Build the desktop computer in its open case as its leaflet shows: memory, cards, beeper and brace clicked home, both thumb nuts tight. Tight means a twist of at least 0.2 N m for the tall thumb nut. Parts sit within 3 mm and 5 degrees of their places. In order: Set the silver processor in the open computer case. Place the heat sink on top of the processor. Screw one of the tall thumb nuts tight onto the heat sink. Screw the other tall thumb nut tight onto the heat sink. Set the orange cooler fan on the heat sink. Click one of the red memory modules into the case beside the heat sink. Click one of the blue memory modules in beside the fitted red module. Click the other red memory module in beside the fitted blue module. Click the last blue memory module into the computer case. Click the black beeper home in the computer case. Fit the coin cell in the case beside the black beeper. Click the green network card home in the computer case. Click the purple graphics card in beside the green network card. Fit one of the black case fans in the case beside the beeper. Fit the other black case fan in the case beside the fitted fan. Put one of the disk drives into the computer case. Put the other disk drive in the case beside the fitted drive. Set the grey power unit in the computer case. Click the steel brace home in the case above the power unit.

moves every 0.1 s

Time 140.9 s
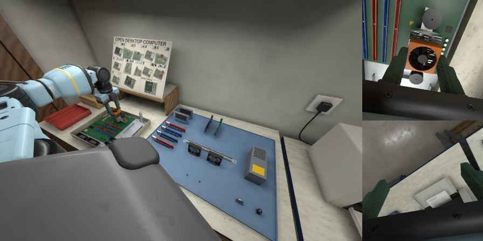C541 R600530192500600500433500574110e586504122 L403609389499600500541500591044e381547316 E549541

L499506501
L500501500500500501500
hold
L501501500
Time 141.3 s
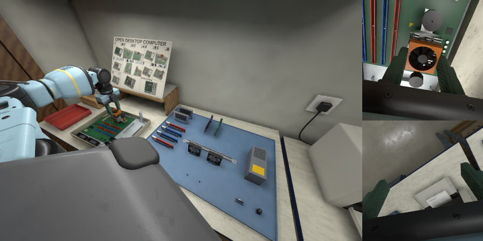C541 R600530192500600500433500574110e586504122 L403609389498600500541501591044e382547316 E549541

L501505500500500499500
L501510500
L501509500
L501506500
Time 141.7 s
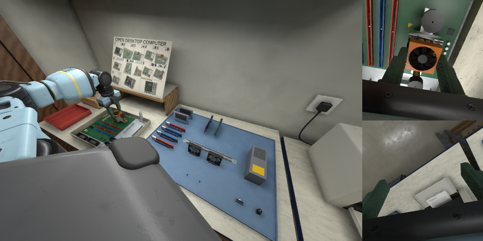C541 R600530192500600500433501574110e586504122 L403613389499600500541500591044e382547316 E549541

L500504500
L501504500e499504499
hold
hold
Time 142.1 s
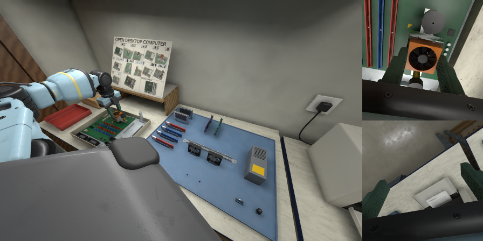C541 R600530192500600500433500574110e586504122 L403613389499600501541500591044e382548316 E549541

hold
L501502500499500500515
L501502500499500500505
hold
hold
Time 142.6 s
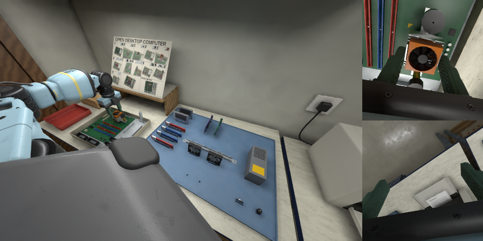C541 R600530192500600500433500574110e585504122 L403614389499600500541501591051e382548316 E549541

hold
hold
L500490500500500500497
L500473500
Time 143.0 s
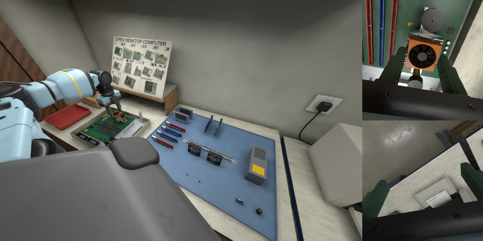C541 R600530192500600500433501574110e586504122 L403611389499600500542501591049e382547316 E549541

L509467494
L525475484500501500500
L538485476
L544493473500501500500e498503498
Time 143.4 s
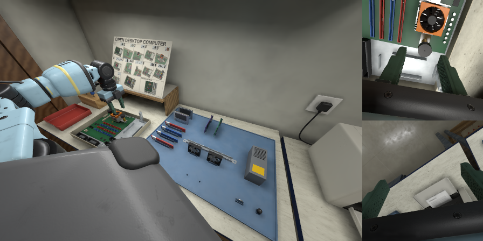C541 R600530192500600500433501574110e586504122 L415601382499600500542500591049e380546314 E549541

L547498472500502500473
L548500471
L548500471499501499500
L547500471499502499500
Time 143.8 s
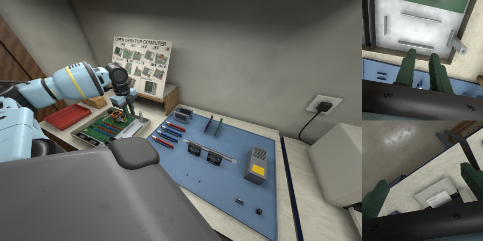C541 R600530192500600500433501574110e586504122 L436600370499600500545500590022e381546315 E549541

L547501471e510501514
L547501472499501500500e514502517
L547502472499502500500
L546505472
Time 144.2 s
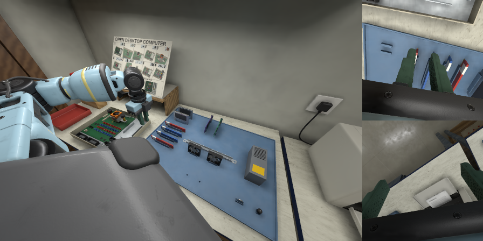C541 R600530192500600500433501574110e586504122 L455601359499600500547501589022e387546323 E549541

L545509472499501499500
L544515473499502499500
L536522478
L523526486
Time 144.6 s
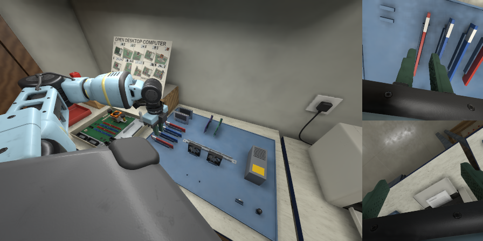C541 R600530192500600500433501574110e585504122 L474609347499600499548501588022e398546333 E549541

L511521493
L504510498
hold
L500500500
hold
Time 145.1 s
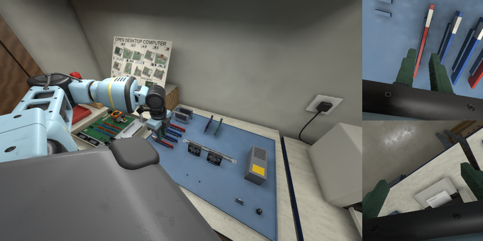C541 R600530192500600500433501574110e585504122 L476613346500600499548501588022e401547335 E549541

L499506500
L497517499501501499500
L497522499
L499520500
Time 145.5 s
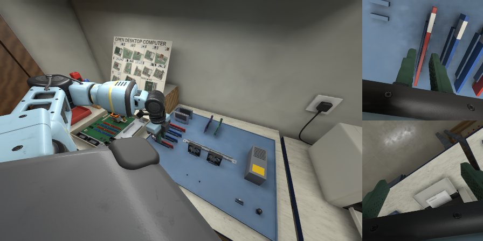C541 R600530192500600500433500574110e586504122 L475619346500600500549500587022e401547334 E549541

L500514500
hold
hold
L500500500500500500478
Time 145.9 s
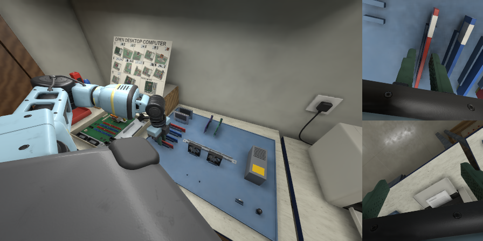C541 R600530192500600500433500574110e585504122 L475622346500600500549500587022e401548335 E549541

hold
hold
hold
L499499499
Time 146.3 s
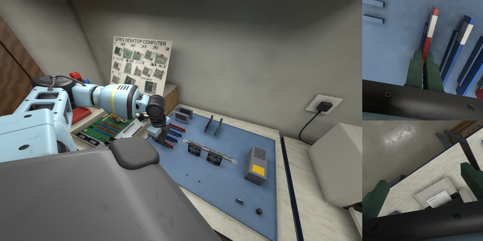C541 R600530192500600500433501574110e585504122 L475622346501600500549500587004e402548335 E549541

L499492499
L499483499500500500500
L500477499
L500476500
